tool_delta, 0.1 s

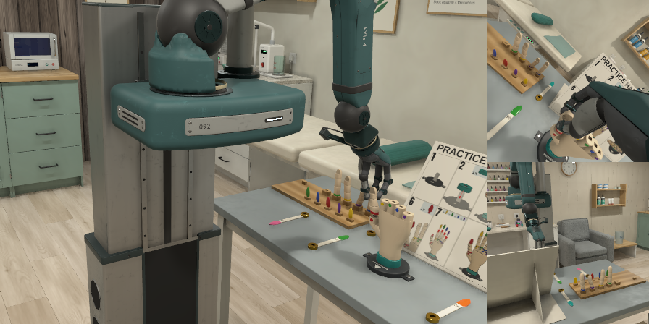R 331 423 1101, 0 100 -1, 83 0 56, 13, tips 15 34 124, 22 61 125, 4 62 125. Base. Camera 587, 1 31 95, 100 -5 0

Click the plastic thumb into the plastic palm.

R499500502500500500487t502523491i499485494m501492497
